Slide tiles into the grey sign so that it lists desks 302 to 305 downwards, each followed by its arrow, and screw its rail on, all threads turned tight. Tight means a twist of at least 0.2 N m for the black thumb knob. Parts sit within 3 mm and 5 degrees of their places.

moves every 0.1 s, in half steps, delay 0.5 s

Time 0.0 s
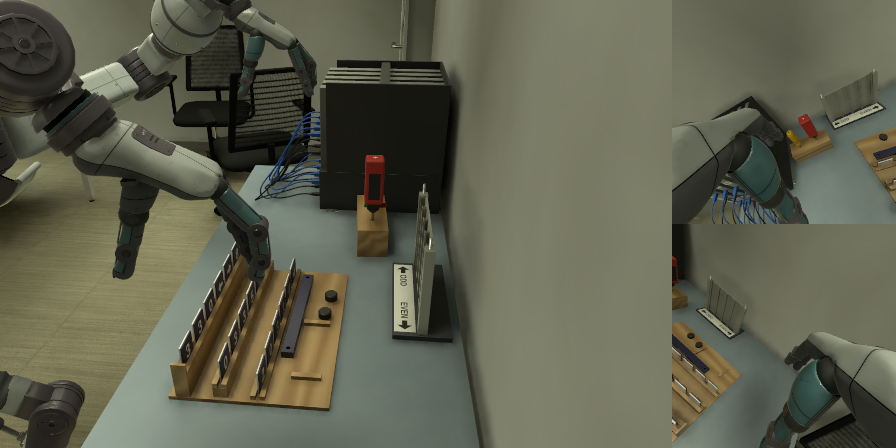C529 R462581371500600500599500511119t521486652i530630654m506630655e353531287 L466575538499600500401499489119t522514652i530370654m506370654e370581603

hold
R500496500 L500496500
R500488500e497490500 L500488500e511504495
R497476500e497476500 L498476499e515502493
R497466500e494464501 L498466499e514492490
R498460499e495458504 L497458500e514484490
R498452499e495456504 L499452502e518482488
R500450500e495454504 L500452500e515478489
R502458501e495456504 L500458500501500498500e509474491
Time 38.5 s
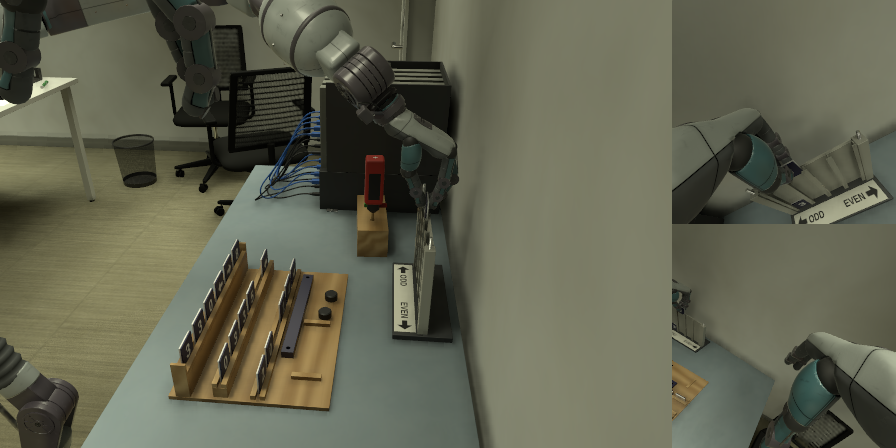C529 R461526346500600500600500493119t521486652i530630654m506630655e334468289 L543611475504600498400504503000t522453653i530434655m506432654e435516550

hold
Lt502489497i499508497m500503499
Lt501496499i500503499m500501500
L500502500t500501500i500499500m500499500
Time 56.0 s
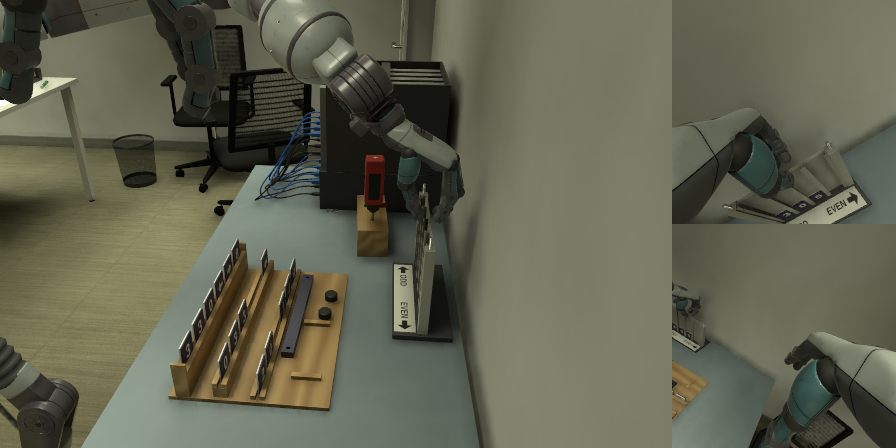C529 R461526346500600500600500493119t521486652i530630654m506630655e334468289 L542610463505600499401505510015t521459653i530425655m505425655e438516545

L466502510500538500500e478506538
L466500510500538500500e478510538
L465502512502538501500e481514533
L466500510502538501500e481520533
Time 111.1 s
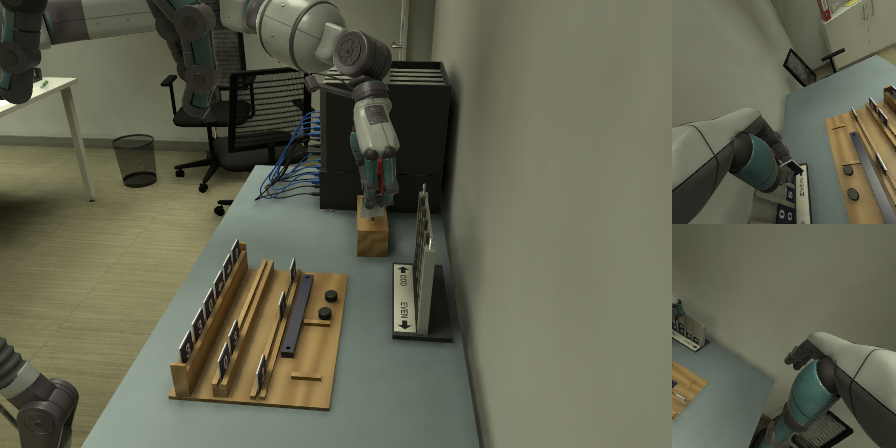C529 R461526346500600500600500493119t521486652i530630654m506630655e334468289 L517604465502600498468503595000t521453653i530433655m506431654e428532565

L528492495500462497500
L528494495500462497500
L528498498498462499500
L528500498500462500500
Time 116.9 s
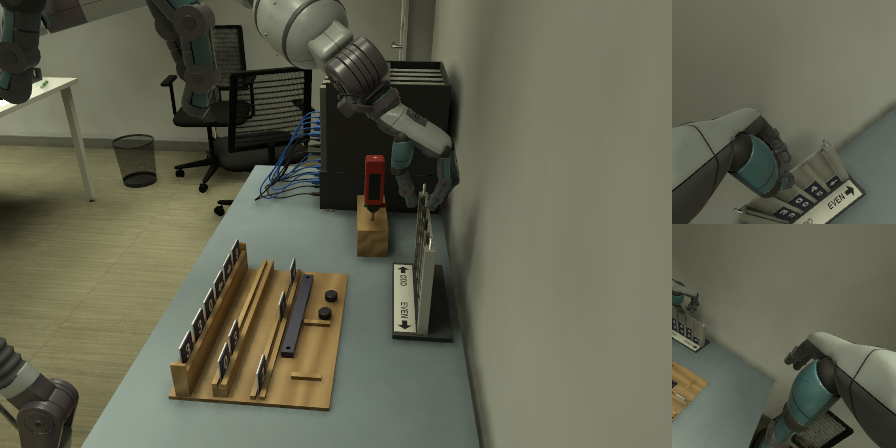C529 R461526346500600500600500494119t521486652i530630654m506630655e334468289 L538605464505600498403505524015t521460654i530425654m506424654e435512548

L471502509500538503500
L473502510500540503500e488536528
L473506510499540502500e490540525
L474508509500538500500
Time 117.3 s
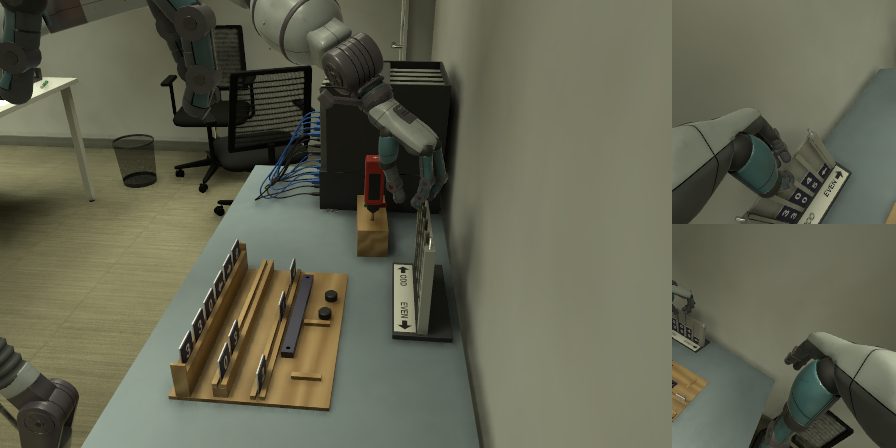C529 R461526346500600500600500494119t521486652i530630654m506630655e334468289 L532604466505600498415505553015t521460654i530425654m506424654e430514558

L471510509502538501500
L471510509500538503500
L471512509500538503500
L473516510502538501500
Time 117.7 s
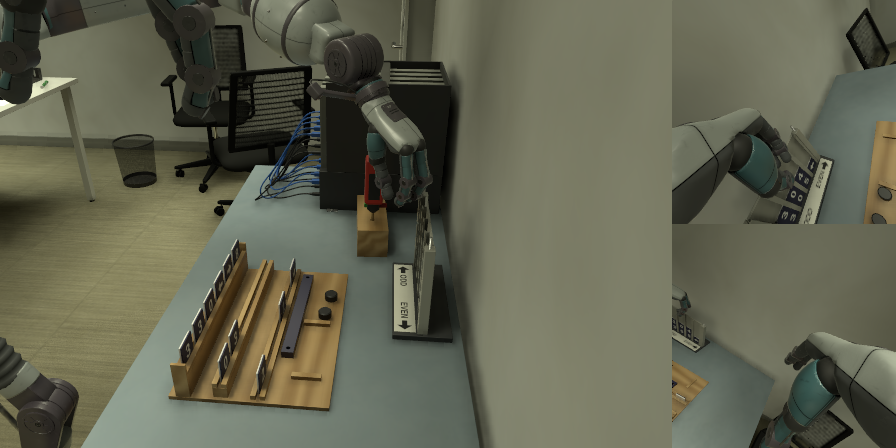C529 R461526346500600500600500493119t521486652i530630654m506630655e334468289 L526604468504600498432505573015t521460654i530425654m506424654e428519562

L474518509502538501500e498532503
L473522508502538501500e505528496
L473520508502538501500e506526495
L471522509502540501500e503526495
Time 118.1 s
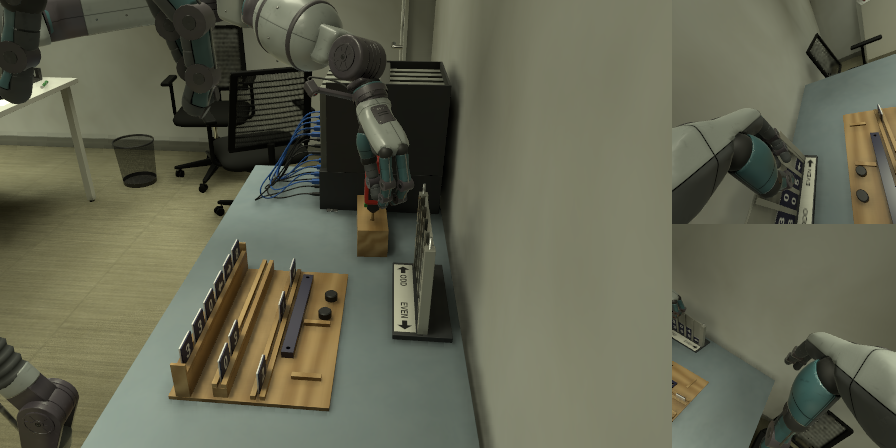C529 R461526346500600500600500493119t521486652i530630654m506630655e334468289 L520606470503600497458504591015t521460654i530425654m506424654e425530567

L474520509502540501500e506520492
L474520509500538503500e508518489
L473524508500538503500e509520487
L474518509502538501500e509514487
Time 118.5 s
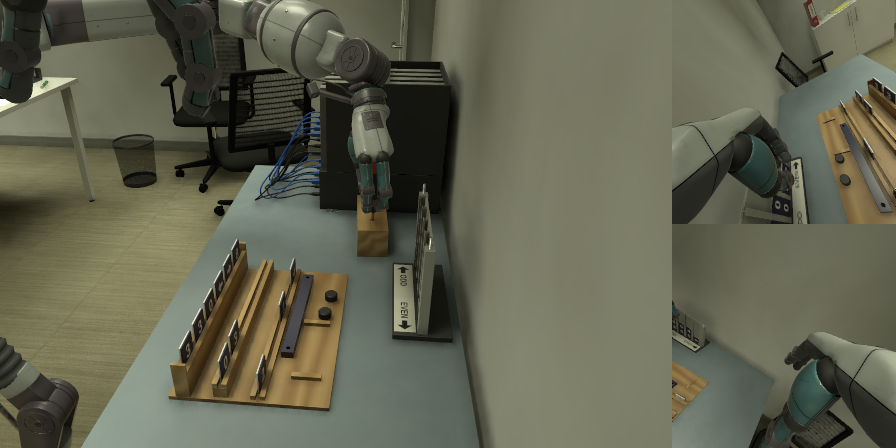C529 R461526346500600500600500493119t521486652i530630654m506630655e334468289 L514611472503600497485503599015t521460654i530425654m506424654e426536567

L473520510503538500500e509514487
L471522509502538501500e510512485
L473520508502538501500
L473520508502538501500
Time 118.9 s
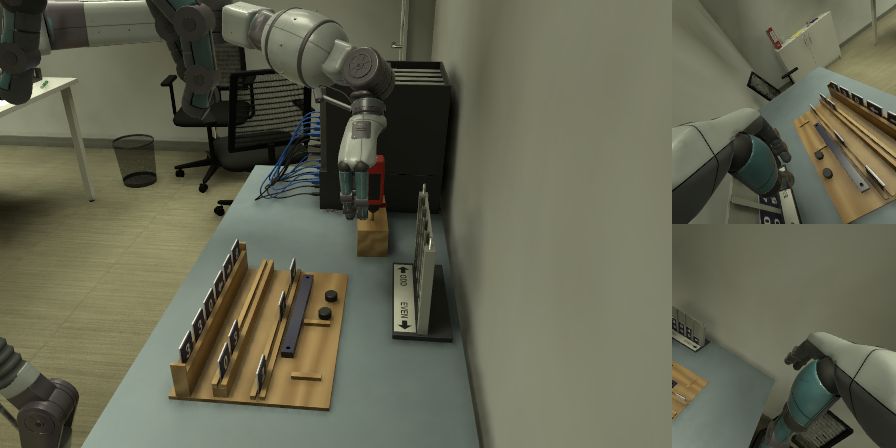C529 R461526346500600500600500493119t521486652i530630654m506630655e334468289 L508615473502600496514503599015t521460654i530425654m506424654e427541566

L474520509503538500500
L474520509504538501500
L473520508503538502500e513504482
L473520508502538501500e511502484
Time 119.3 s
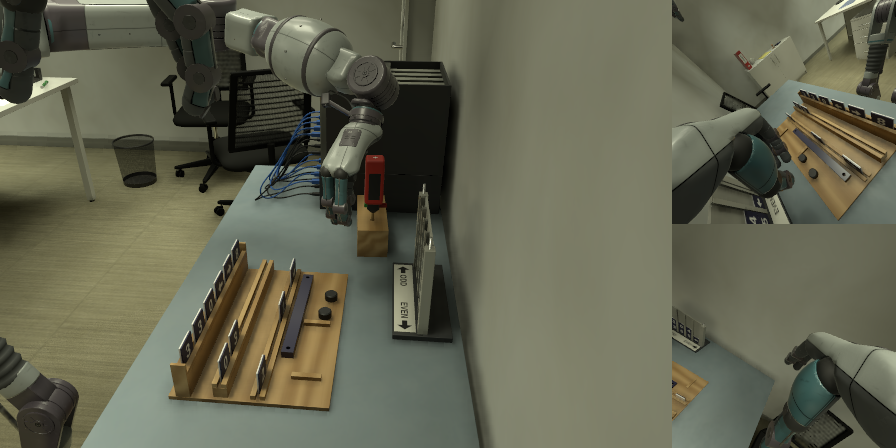C529 R461526346500600500600500493119t521486652i530630654m506630655e334468289 L503619475501600496539503592015t521460654i530425654m506424654e428543564

L474520509503538500500e510502485
L474518509503538500500e508504486
L473520508502538501500e509506484
L473520508502538501500e510504485
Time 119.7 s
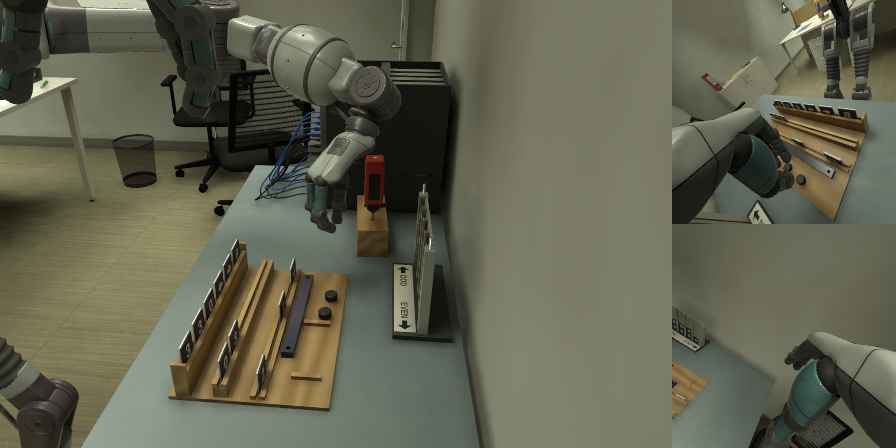C529 R461526346500600500600500493119t521486652i530630654m506630655e334468289 L496624477501600497566502575015t521460654i530425654m506424654e431546560

L471522509503538502500e509504487
L473520508503538500500e507504490
L474518509503538500500e505500489
L471522509502538501500e505502489
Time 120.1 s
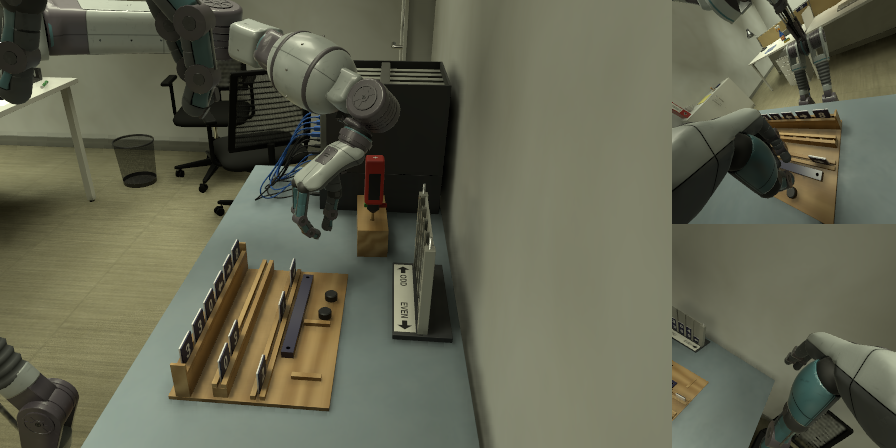C529 R461525346500600500600500493119t521486652i530630654m506630655e334468289 L490627479501600498584501554015t521460654i530425654m506424654e432547558

L473522508502538501500
L473528508503538500500
L475532507503534500500
L481536506502526501500
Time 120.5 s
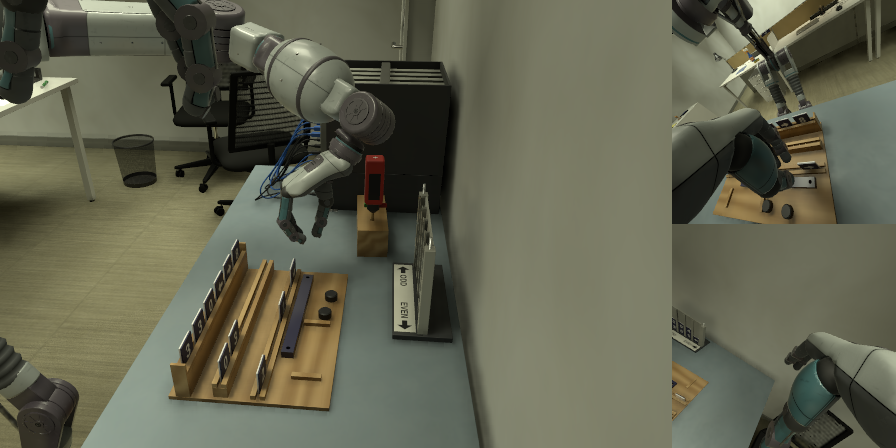C529 R461526346500600500600500493119t521486652i530630654m506630655e334468289 L485632481500600499595500531015t521460654i530425654m506424654e433547556

L488536504502518501500
L494530501e503508492
L497520500e503502495
L500508500500500500500
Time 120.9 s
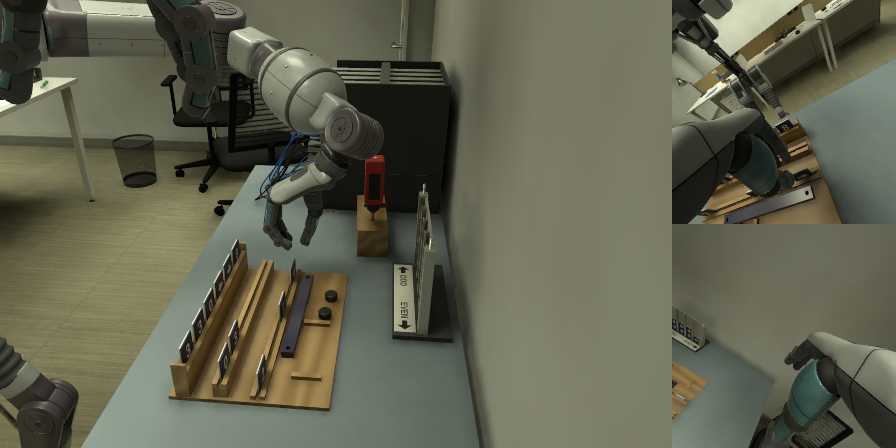C529 R461526346500600500600500493119t521486652i530630654m506630655e334468289 L478638483500600500600500500015t521460654i530425654m506424654e434549554

hold
hold
hold
L500506500
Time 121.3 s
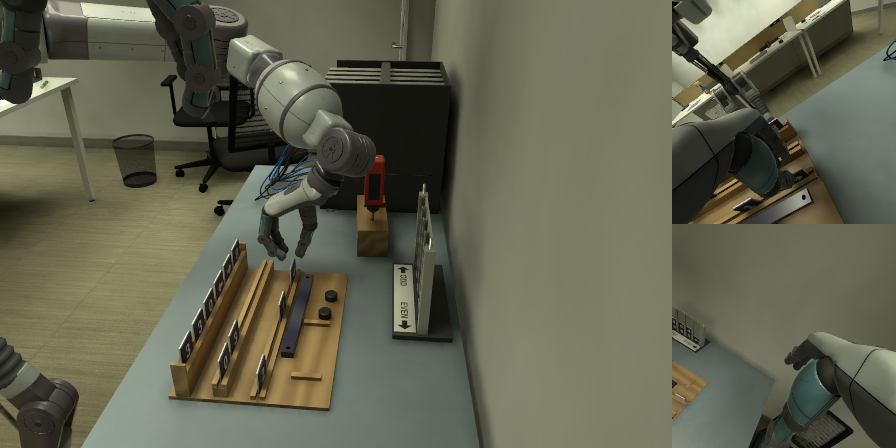C529 R461526346500600500600500493119t521486652i530630654m506630655e334468289 L476644483500600500600500492015t521460654i530425654m506424654e435551553

L500514500
L498526499
L498534499
L501530498
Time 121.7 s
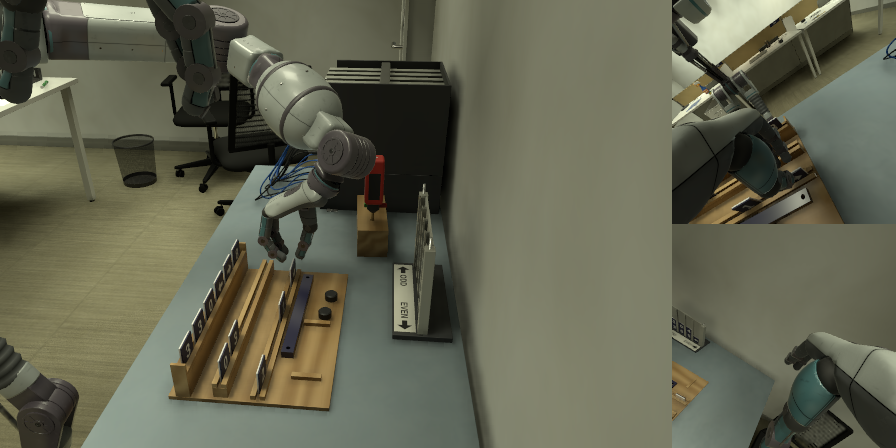C529 R461526346500600500600500493119t521486652i530630654m506630655e334468289 L477645483500600500600500492015t521460654i530425654m506424654e435551552

L503522500t500497499m500502500
L500514500t500494499i500504500m500505500
Lt500494500
Li500504500m500505500
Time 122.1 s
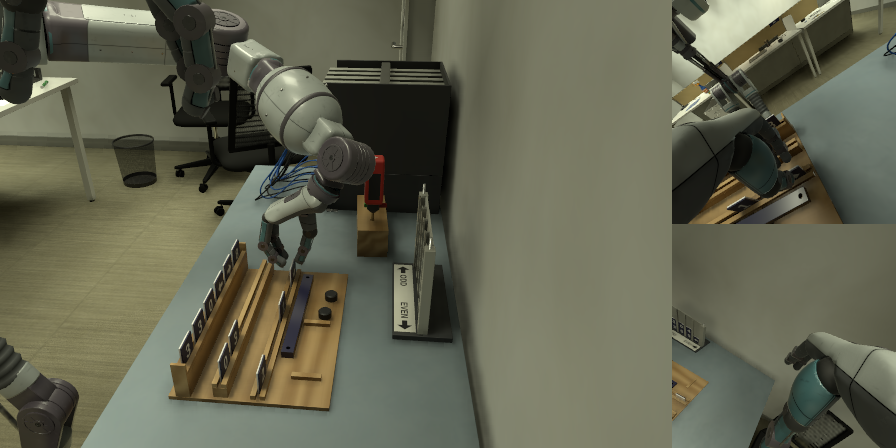C529 R461526346500600500600500493119t521486652i530630654m506630655e334468289 L476650483499600500600501492015t521460654i530425654m506424654e435554551

Lt500497500i500504500m500505500
Lt500495500i500504500m500505500
Lt500499500i500504500m499500500
Li500501500m500501499
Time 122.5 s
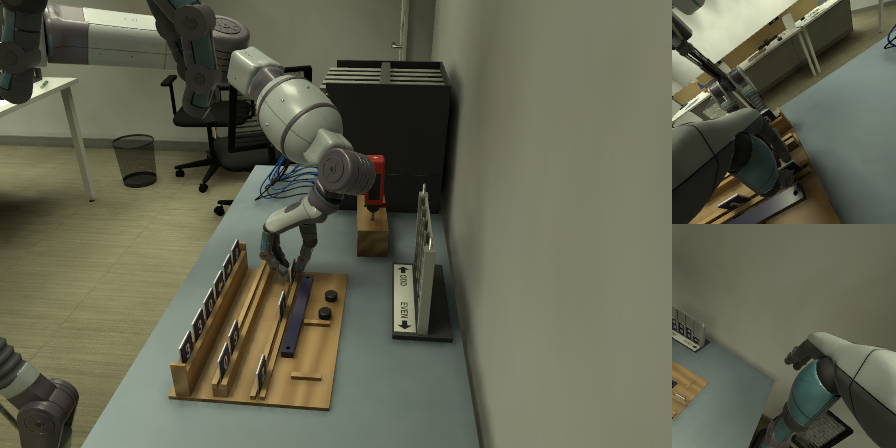C529 R461526346500600500600500493119t521486652i530630654m506630655e334468289 L476653483499600500600501492007t521455653i530427654m506428655e435556551

L500492500t501494498i500503499m500503499
L502480501500498500500t501488496i499506498m500505498
L506464499500494500500t502484495i499508497m500506498e500476507
L509452494500486500500
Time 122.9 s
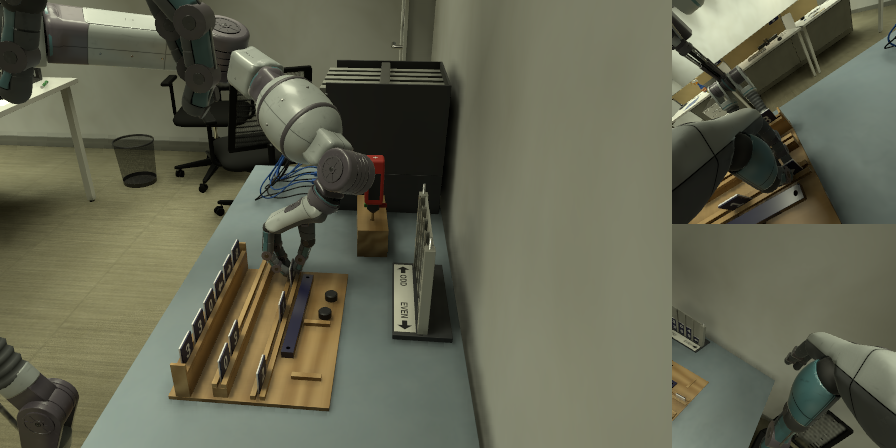C529 R461526346500600500600500493119t521486652i530630654m506630655e334468289 L476653483500600500600500492003t521454654i530431655m506432655e435556551

L517452490500476500500i500509496
L524458487498468499500t501486495m501506497
L526466487497464500500i500509497
L526468487497462500500e498490506
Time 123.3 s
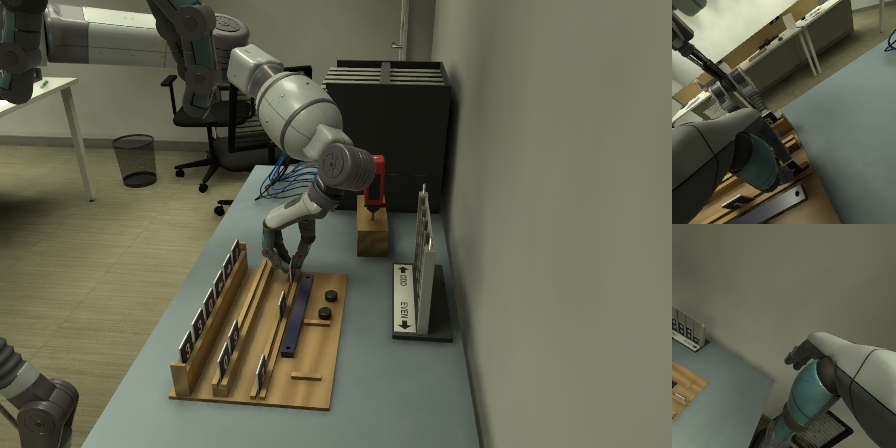C529 R461526346500600500600500493119t521486652i530630654m506630655e334468289 L477649483500600500600500494000t521453653i530431655m505432655e435554552

L528474488500462500500e495488507
L528472488500462500500e494492508
L526474487497462500500e496494509
L526474487497462500500
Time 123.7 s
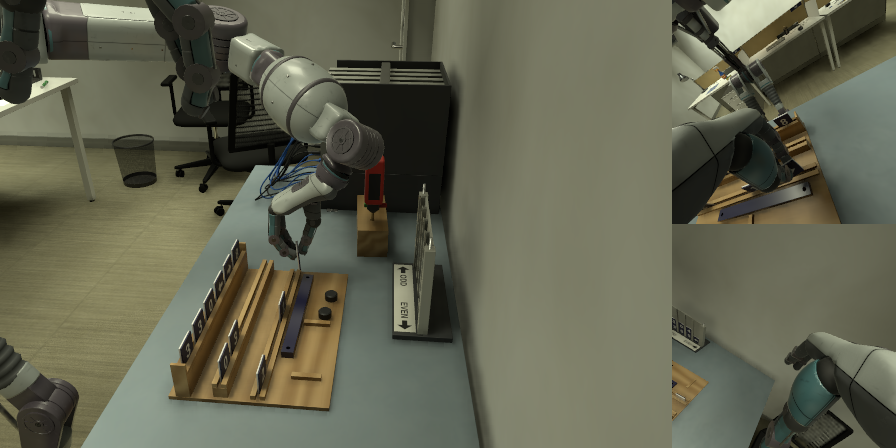C529 R461526346500600500600500493119t521486652i530630654m506630655e334468289 L481639481500600500599500515000t521452653i530432654m506433655e434551553

L526474487498462499500
L526472487498462499500
L526474487498462499500
L526474487498462499500e494486513
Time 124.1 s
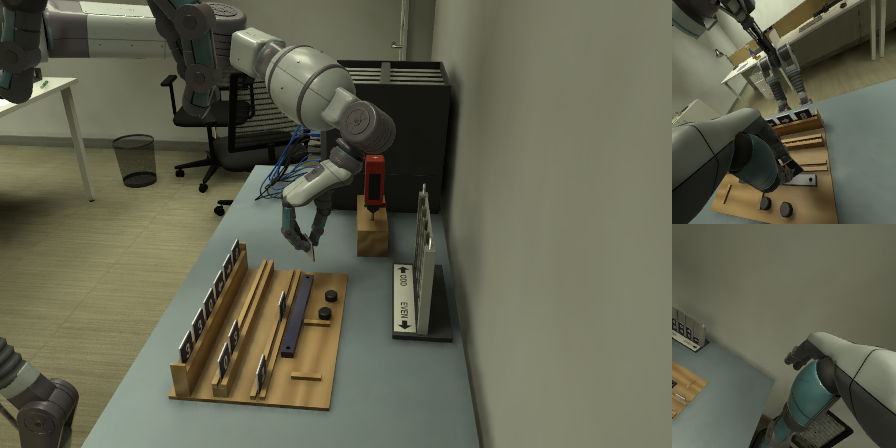C529 R461526346500600500600500493119t521486652i530630654m506630655e334468289 L487633478500600499590501543000t521452653i530432655m506433655e434549554

L526474487498462499500e492484514
L528472485498462499500e491488513
L526474487498462499500e491490513
L528472485497462498500e492486514
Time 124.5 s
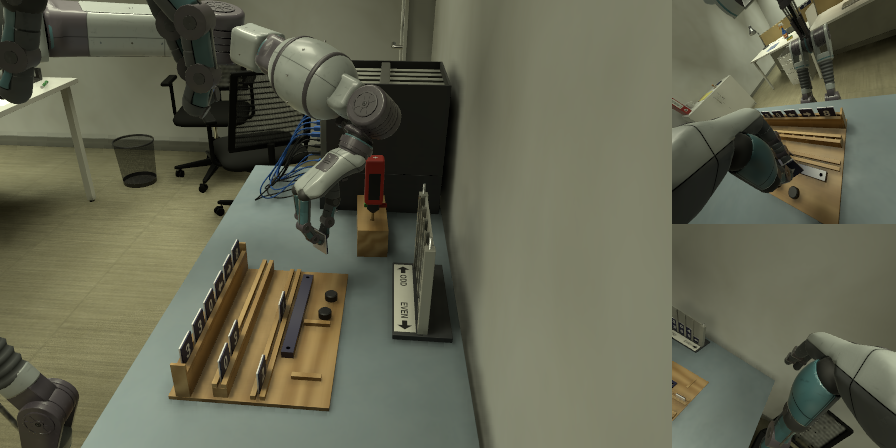C529 R461526346500600500600500493119t521486652i530630654m506630655e334468289 L493628475500600499575501567000t521452653i530432655m506433655e433548557

L526474487497462498500
L526474487498464499500
L526472487498464499500
L525474486498462499500e492480511
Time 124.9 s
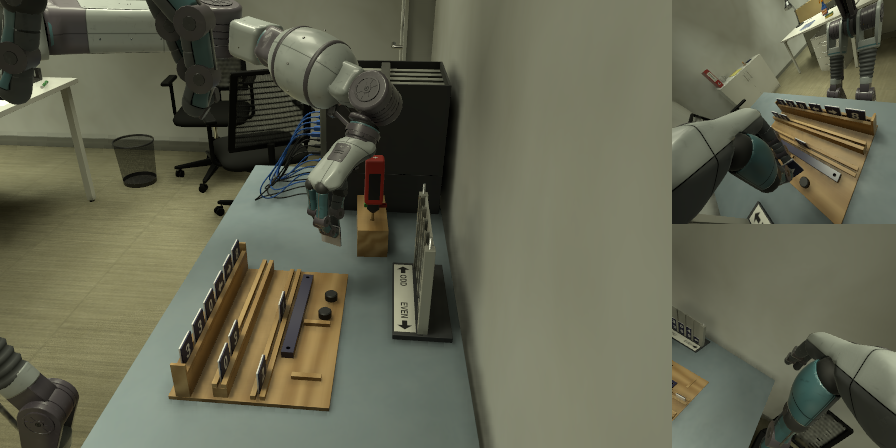C529 R461526346500600500600500493119t521486652i530630654m506630655e334468289 L498622472500600499556501583000t521452653i530432655m506433655e432546559

L526472487498462499500e492476511
L526472487498462499500e493476510
L526476487498462499500e493480510
L528472485497462498500e494476508
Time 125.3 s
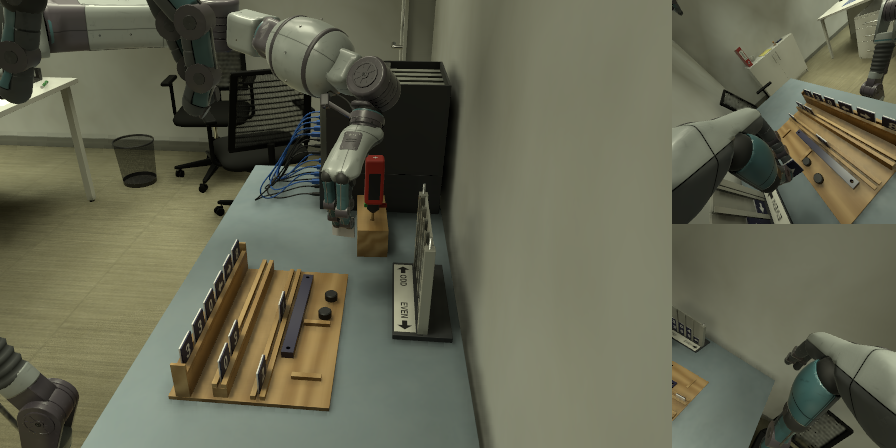C529 R461526346500600500600500493119t521486652i530630654m506630655e334468289 L505616469501600498527501596000t521452653i530432655m506433655e430542562

L525472486498462499500e497474505
L526472487498462499500e499470502
L525474486498462499500e497464500
L525478486498462499500e501464496
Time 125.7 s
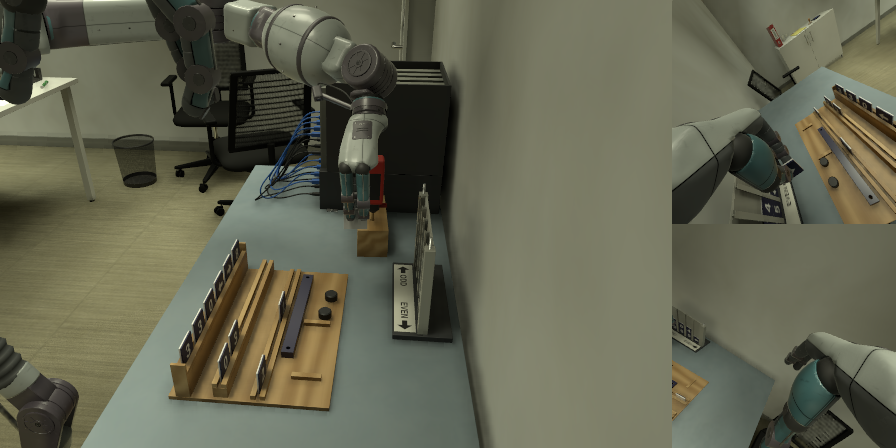C529 R461526346500600500600500493119t521486652i530630654m506630655e334468289 L510611466501600498502502600000t521452653i530432655m506433655e429538563

L528478485500464497500e500458493
L526484487498464499500
L528484485498462499500
L526490484498462499500
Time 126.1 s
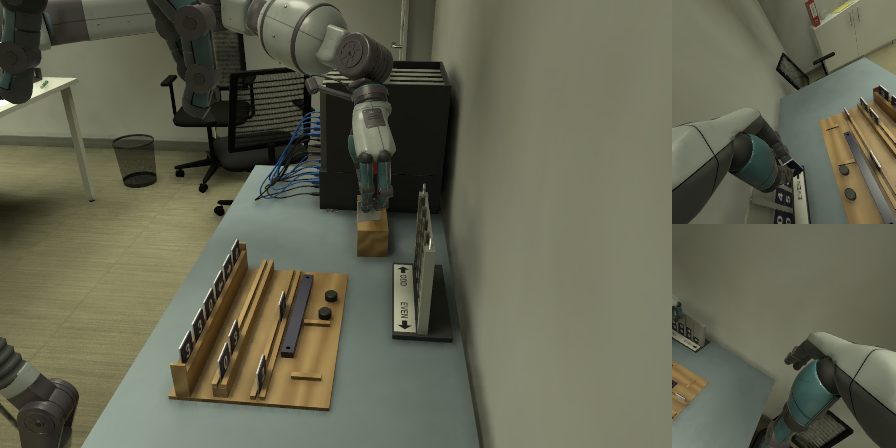C529 R461526346500600500600500493119t521486652i530630654m506630655e334468289 L516605463502600498474503597000t521452653i530432655m506433655e428533564

L526490484500462497500e510448472
L526494487500462500500e511446466
L525494486500462500500
L526498487501462498500
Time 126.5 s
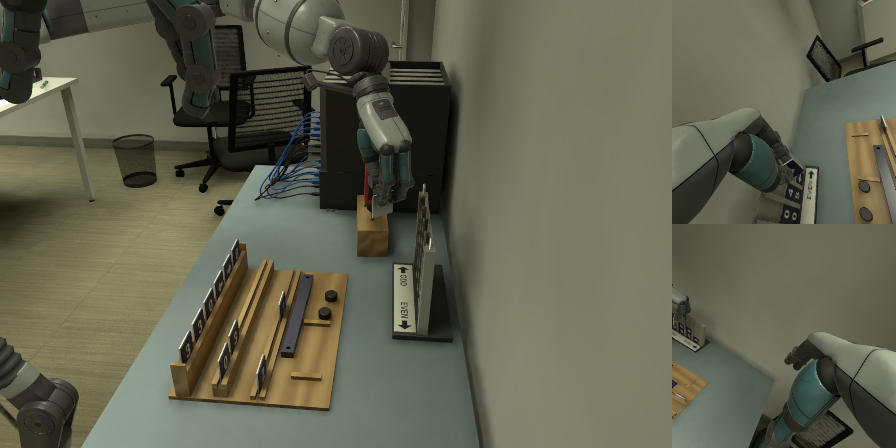C529 R461526346500600500600500493119t521486652i530630654m506630655e334468289 L522601460503600498445503584000t521452653i530432655m506433655e429522561

L528500485501462498500
L528500485498462499500
L528500485498462499500
L528500485501462498500e517506468
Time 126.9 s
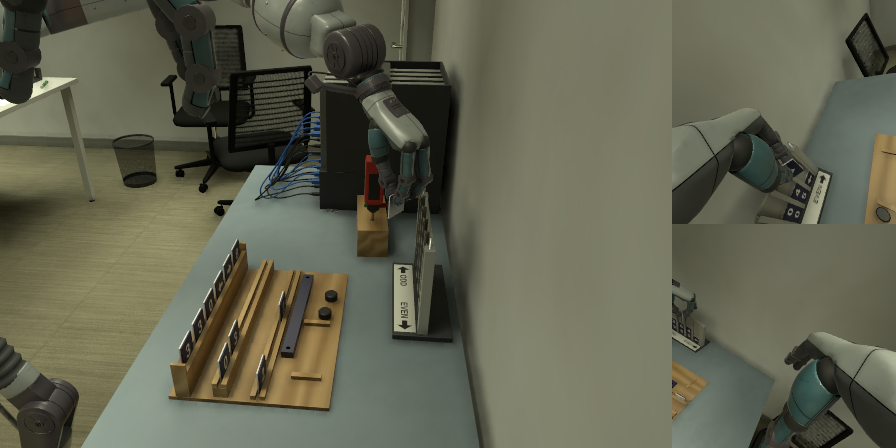C529 R461526346500600500600500493119t521486652i530630654m506630655e334468289 L528599457503600498424504565000t521452653i530432655m506433655e432512554

Re502504497 L526504484501462498500e520516468
L526508487500462500500e520512465
L524514487500466500500e519504459
L520514489501474498500t500486495m500505498
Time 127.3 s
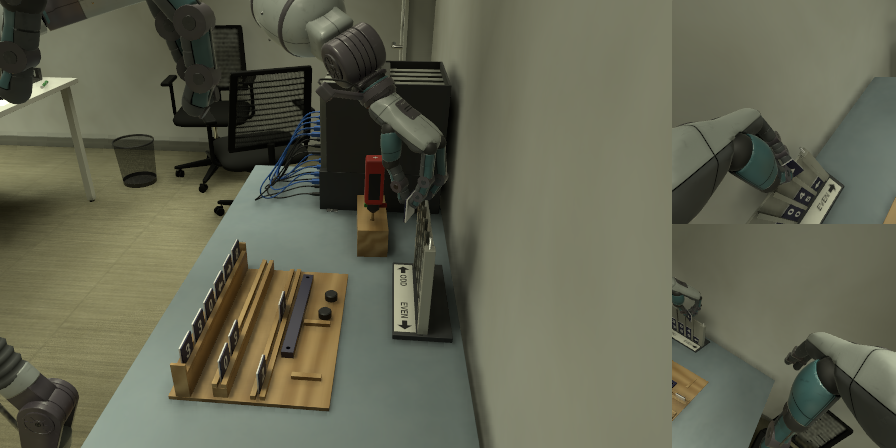C529 R461526346500600500600500493119t521486652i530630654m506630655e334468289 L533599454504600498410504544000t521452653i530432655m506433655e434508548

L511518491501484498500
L501532498500492500500
L500520500
L502506501
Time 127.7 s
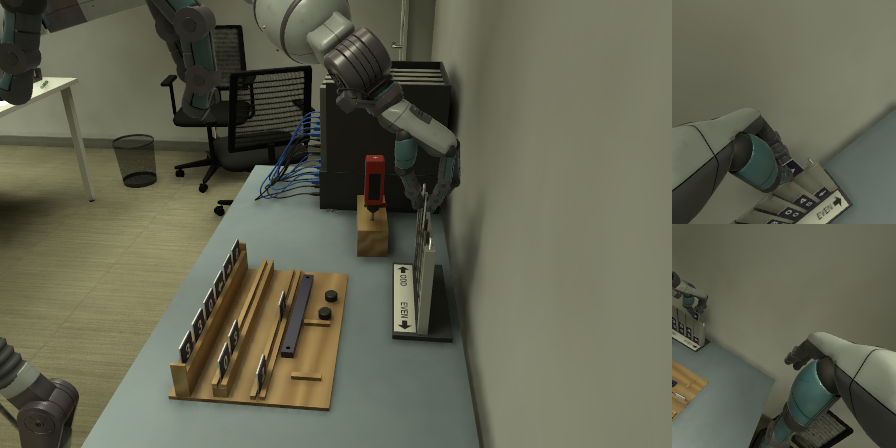C529 R461526346500600500600500493119t521486652i530630654m506630655e335469288 L539601451503600499401504515000t521452653i530432655m506433655e439510539

hold
hold
hold
hold
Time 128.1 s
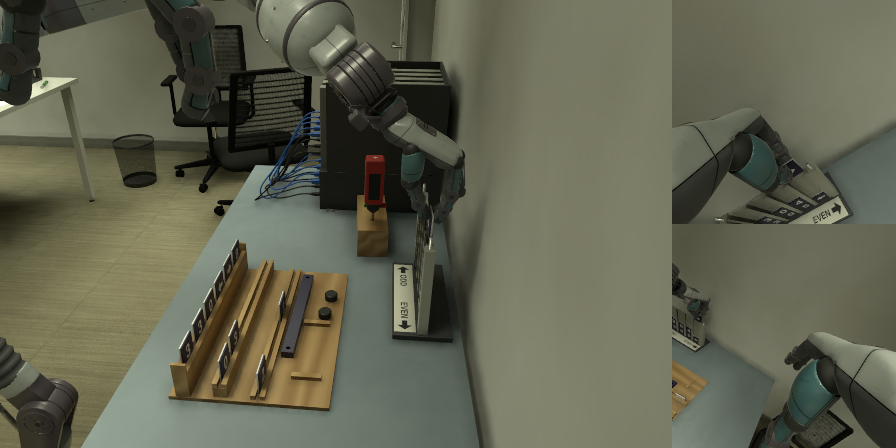C529 R461526346500600500600500493119t521486652i530630654m506630655e335468288 L541605450504600499400504507000t521452653i530432655m506433655e441512535

L500504503501502498500
L500508503501506498500
L499512502
L500514500
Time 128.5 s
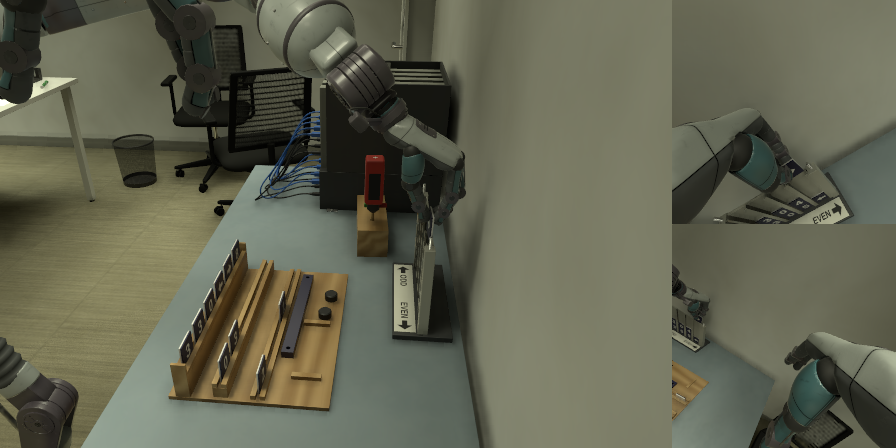C529 R461526346500600500600500493119t521486652i530630654m506630655e335468288 L541605450505600499400505507000t521452653i530432655m506433655e441512535

L500516500
L500516500
L500516500
L500516500e503504495
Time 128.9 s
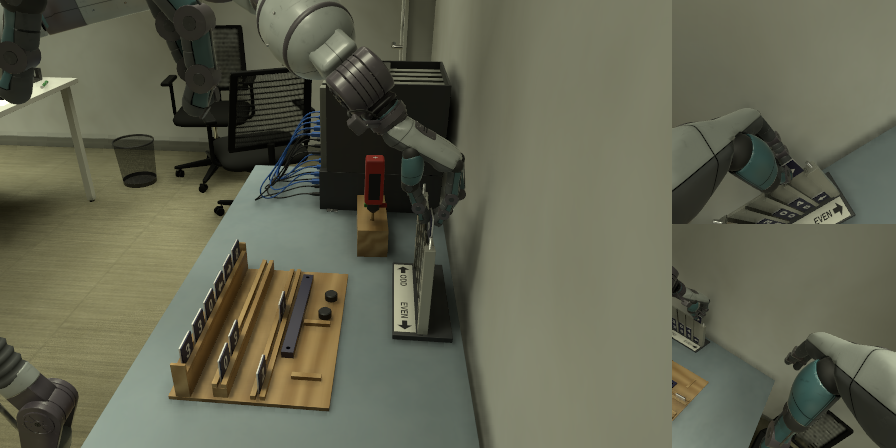C529 R461526346500600500600500493119t521486652i530630654m506630655e335468288 L541607451505600500401505510000t521452653i530432655m506433655e441513536

L500512500e501502498
L500508500e501502498
hold
L500502500
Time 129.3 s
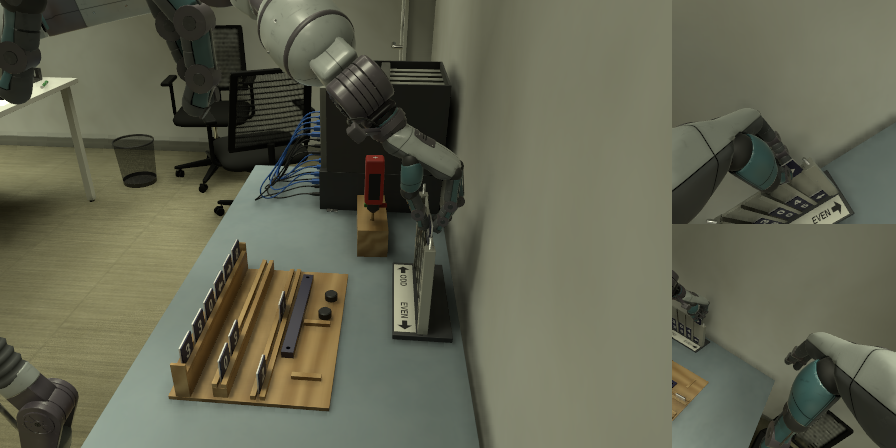C529 R461526346500600500600500493119t521486652i530630654m506630655e335468288 L541610450505600500401505510000t521452653i530432655m506433655e442515536

hold
hold
Lt500490496i500507497m500504498
Lt500496499i500502499m500501499
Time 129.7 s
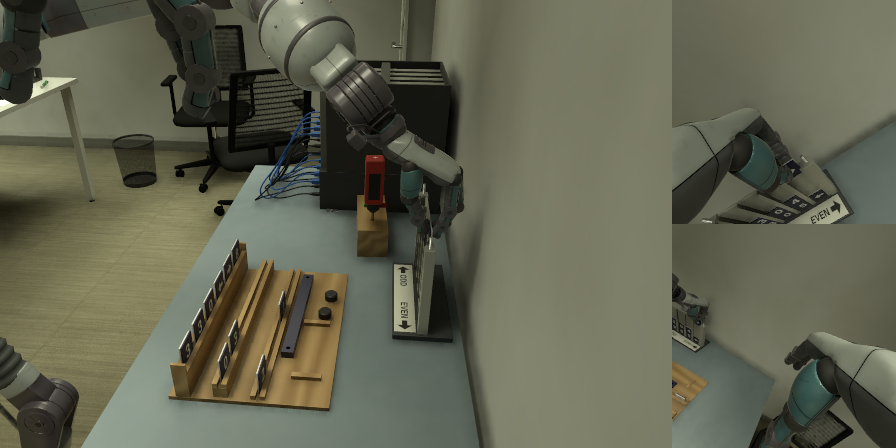C529 R461526346500600500600500493119t521486652i530630654m506630655e334469288 L541612450505600500401505510000t521452653i530432654m506433655e442516535

L500502500t500501500i500499500m500499500
hold
Li500499500m500499500
Lt500501500i500499500m500499500
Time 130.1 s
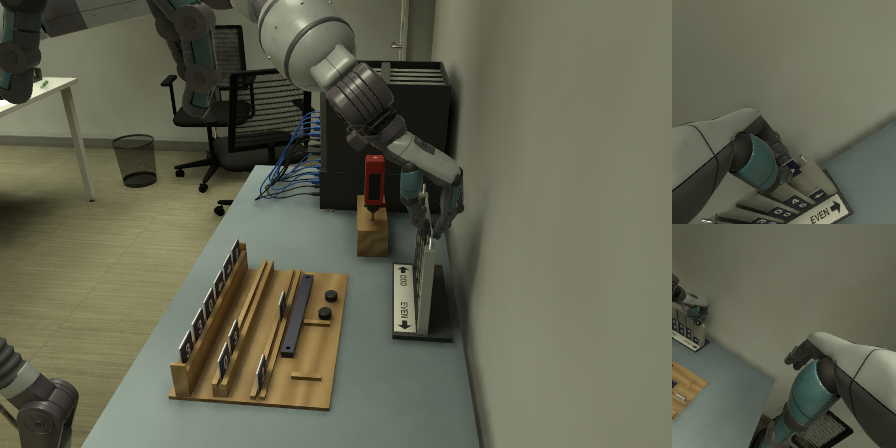C529 R461526346500600500600500493119t521486652i530630654m506630655e335469288 L541612450505600500401505510000t521453653i530432654m506433655e442516535

Lt500503500i500497500m500497500
Lt500506500i500494500m500493500
Lt500504500i500495500m500494500
Li500497500
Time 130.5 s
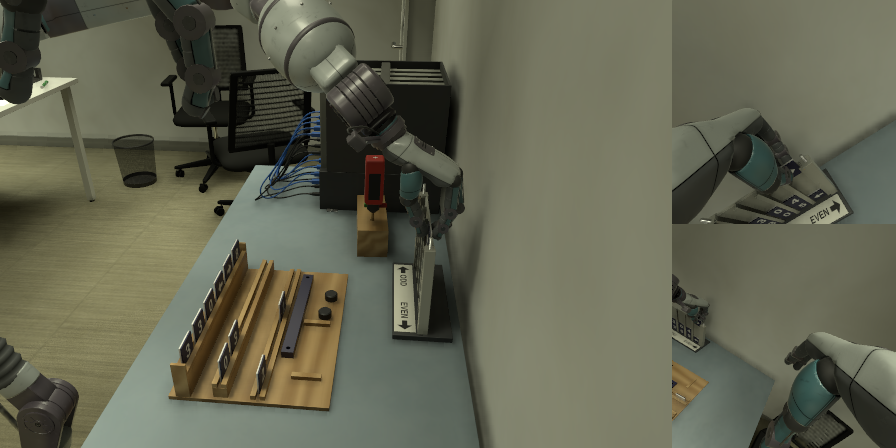C529 R461526346500600500600500493119t521486652i530630654m506630655e335469288 L541613450505600500401505510004t521455653i530430655m506431655e442516535

Lm500499500
L500498500
L500496500
L500490500
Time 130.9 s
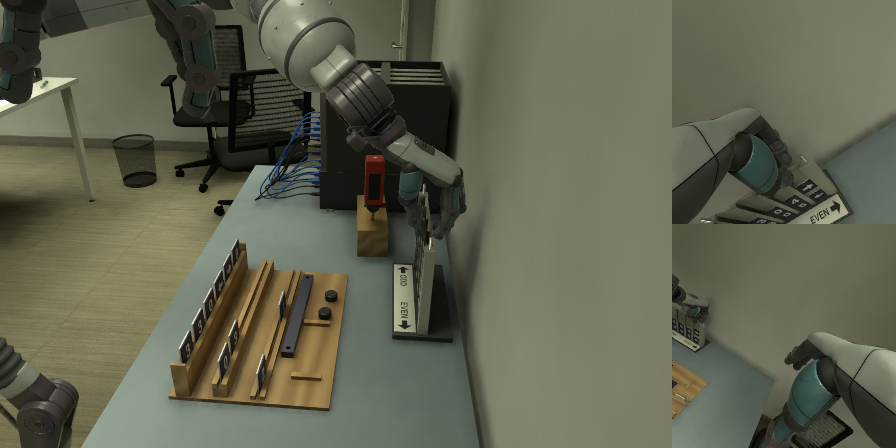C529 R461526346500600500600500493119t521486652i530630654m506630655e335469288 L541613450505600500401505510014t521459653i530425654m505425655e442516535

L497482500500502500500
L494470498500508500500
L486464495500514500500
L476472493500524500500e488482521
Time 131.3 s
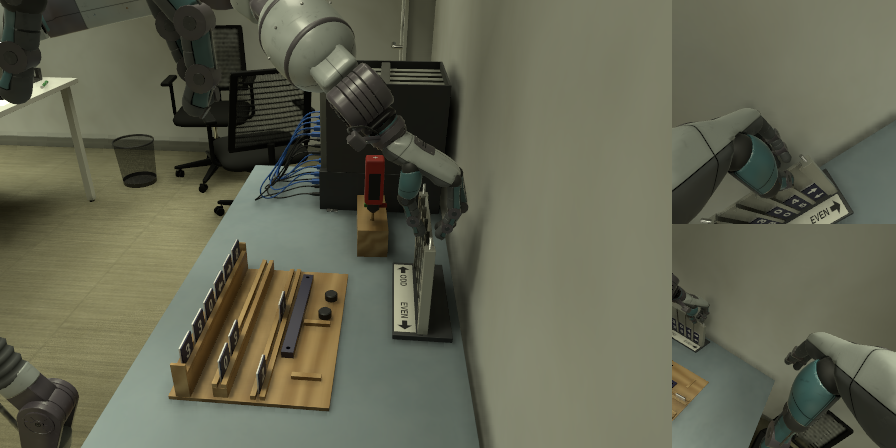C529 R461526346500600500600500493119t521486652i530630654m506630655e335469288 L541612450505600500401505510015t521459653i530425654m505424655e442516535

L469484493500532500500e485486528
L465492490500538500500e486490527
L465500490502538501500e486496527
L465498490502538501500
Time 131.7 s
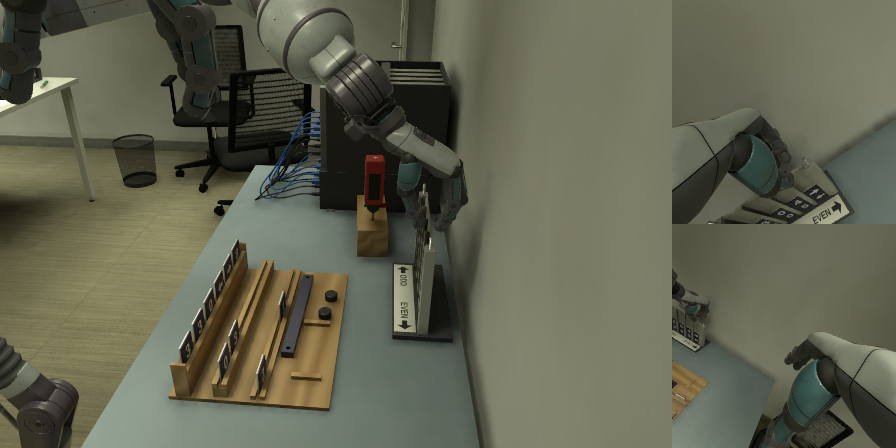C529 R461526346500600500600500493119t521486652i530630654m506630655e335469288 L540608450505600500401505514015t521460653i530425654m505424655e441514537

L465502490502538501500
L464500489500538500500
L464500489499538502500
L465502490499538502500
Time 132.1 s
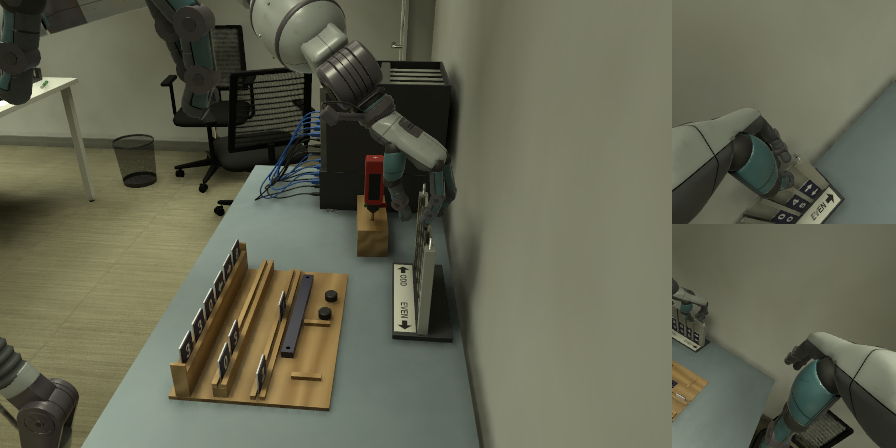C529 R461525346500600500600500494119t521486652i530630654m506630655e334469288 L533604448506600499409506540015t521460653i530425654m505424655e438511543

L464506492502538501500
L465506490502538501500e495528518
L464506489500538503500e497532515
L464508489500538503500
